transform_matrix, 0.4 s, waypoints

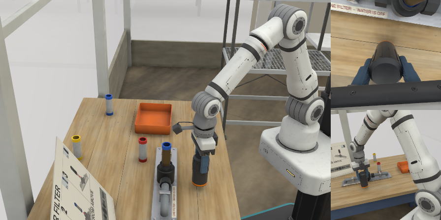R 542 81 900, -1 -1 -100, -19 -98 1, 52. Camera 1075 988 1676, -35 -80 -48, -92 39 3
matrix: 0.982 -0.187 -0.006 0.542 -0.188 -0.982 -0.007 0.081 -0.005 0.008 -1.000 0.900; gripper: 0.052

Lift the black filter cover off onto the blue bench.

matrix: 0.982 -0.188 -0.002 0.541 -0.188 -0.982 -0.006 0.081 -0.001 0.006 -1.000 0.875; gripper: 0.042
